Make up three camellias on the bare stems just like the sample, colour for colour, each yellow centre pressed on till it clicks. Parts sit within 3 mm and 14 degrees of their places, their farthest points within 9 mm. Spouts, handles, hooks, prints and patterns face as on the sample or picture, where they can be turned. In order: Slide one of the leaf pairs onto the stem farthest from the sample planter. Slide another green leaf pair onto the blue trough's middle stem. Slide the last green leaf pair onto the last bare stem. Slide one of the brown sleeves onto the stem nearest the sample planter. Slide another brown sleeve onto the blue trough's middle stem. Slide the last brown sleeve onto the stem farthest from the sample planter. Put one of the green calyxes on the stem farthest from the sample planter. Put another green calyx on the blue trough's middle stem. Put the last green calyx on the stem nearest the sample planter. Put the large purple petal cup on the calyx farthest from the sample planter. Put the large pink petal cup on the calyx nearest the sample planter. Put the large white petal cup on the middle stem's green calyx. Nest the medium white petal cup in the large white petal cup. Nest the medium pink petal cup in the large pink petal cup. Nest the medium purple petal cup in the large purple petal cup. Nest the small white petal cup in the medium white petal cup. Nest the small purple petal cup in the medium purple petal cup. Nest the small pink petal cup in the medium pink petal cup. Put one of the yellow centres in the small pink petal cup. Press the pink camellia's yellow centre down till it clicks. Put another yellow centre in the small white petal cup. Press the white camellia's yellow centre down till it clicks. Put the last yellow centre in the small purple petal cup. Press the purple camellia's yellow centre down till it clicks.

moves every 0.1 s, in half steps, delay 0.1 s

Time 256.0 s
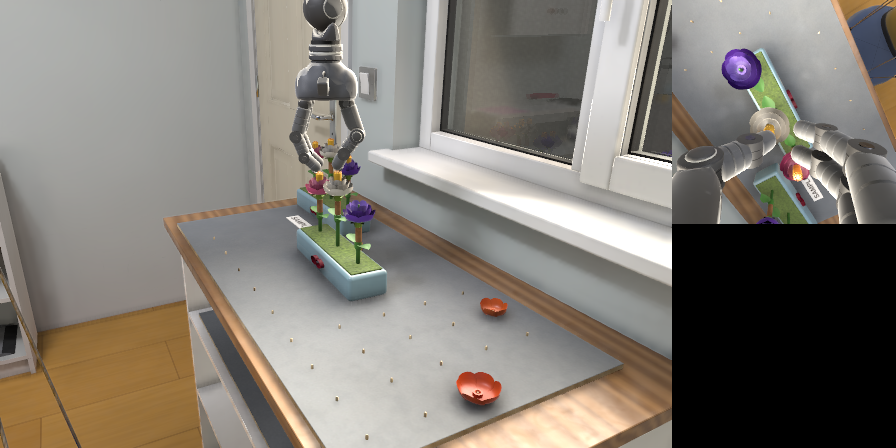C521 R499559493501600500401501511018t500480676i515520679m485519678e507419399

R496526500500500502500
R496530500
R494532500t500498502
R492534502t500497503
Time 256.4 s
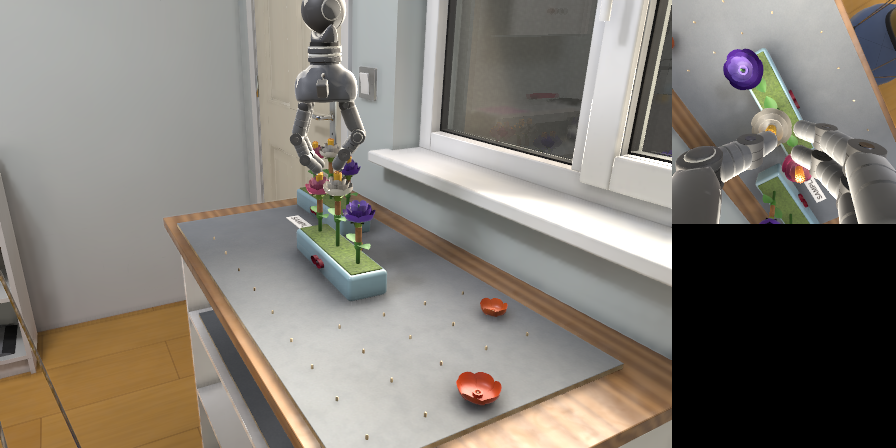C521 R499560493503600500401503511016t500481674i515520679m485519678e507419400

Rt500496504
Rt500495505
R490534500t500494505
hold
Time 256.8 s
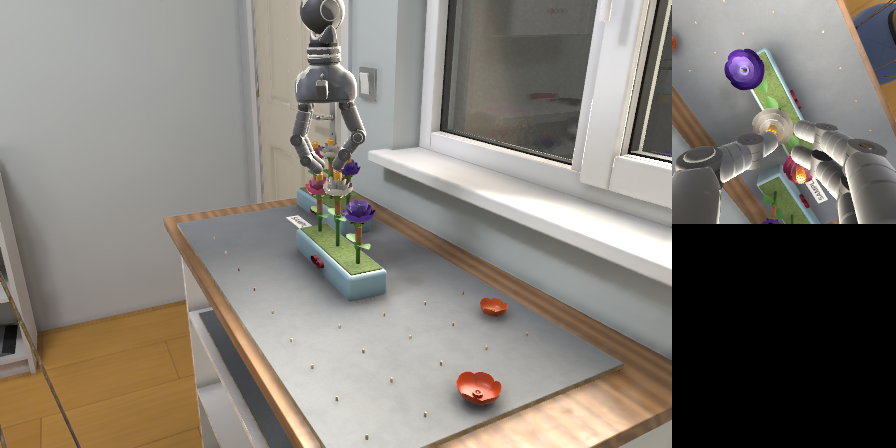C521 R500560493504600499401504511015t500482674i515520679m485519678e507419400

R490530500t500489506i500503500m500504500
R492508502t500488506
R494482504500502508500t500488506m500503500e500494484
R506454514502514508500t500488504e494482484
